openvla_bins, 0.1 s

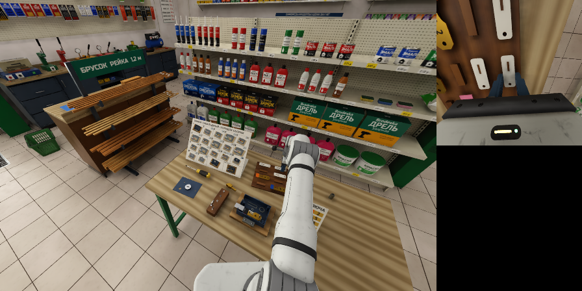R 428 151 1062, 0 76 65, 35 -61 71, 25. Base. Camera 824, 0 -77 -64

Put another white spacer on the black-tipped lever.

128 124 125 128 128 128 50 128 128 128
